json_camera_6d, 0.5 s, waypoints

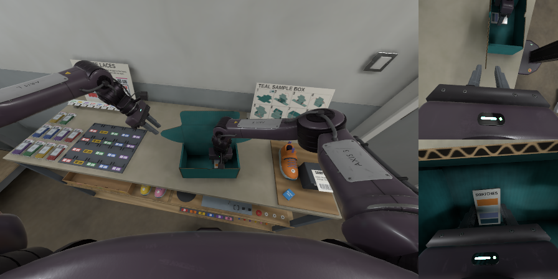R 55 121 767, 0 55 84, -100 3 -2, 55. L -236 -49 625, 49 53 69, 0 79 -61, 30. Base. Head 0 52. Camera 1549, 0 -61 -79
{"right": {"position": [0.055, 0.121, 0.767], "rotation": [0.034, 0.835, -0.550, -0.999, 0.028, -0.018], "gripper": 0.055}, "left": {"position": [-0.236, -0.049, 0.625], "rotation": [0.872, -0.298, -0.388, -0.001, 0.792, -0.611], "gripper": 0.030}, "base": [0.000, 0.000, 0.000], "head": [-0.001, 0.908]}

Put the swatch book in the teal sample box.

{"right": {"position": [0.055, 0.122, 0.768], "rotation": [0.033, 0.835, -0.549, -0.999, 0.028, -0.017], "gripper": 0.065}, "left": {"position": [-0.236, -0.049, 0.625], "rotation": [0.873, -0.298, -0.387, -0.001, 0.791, -0.611], "gripper": 0.030}, "base": [0.000, 0.000, 0.000], "head": [-0.002, 0.908]}
